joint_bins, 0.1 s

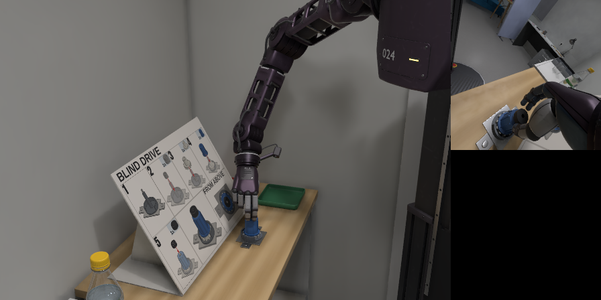R joints 0 70 -61 81 -26 26 53, 243 -346 74, 2 0 -100, 45 89 1, 33, tips 13 16 104, 20 62 105, 5 62 105, -8 34 56, -18 33 50. Torso joints 901. Base. Camera 728 666 674, -36 -86 -36, -92 39 -2

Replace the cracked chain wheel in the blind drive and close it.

145 122 119 118 101 156 120 104 128 128 128 128 128 128 128 128 128 128 128 128 128 128 128 128 128 128 128
